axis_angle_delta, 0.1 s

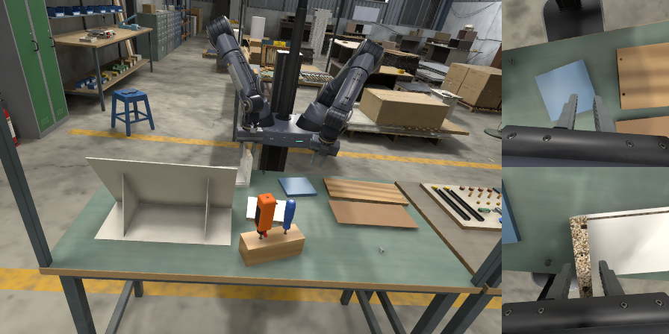R 380 -207 117, 0 0 -100, 16 -99 0, 40. L 440 81 137, -24 -4 -97, 24 97 -10, 23. Base. Camera 1476 -291 682, -87 8 -49, 4 99 11

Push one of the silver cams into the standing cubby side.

right position: 0.0 0.0 4.0; rotation: 0.01 0.02 -1.00 2.5
left position: -2.3 -5.1 -2.4; rotation: 0.05 0.82 0.57 10.5; gripper: 2.6
base: 0.0 0.0 0.0
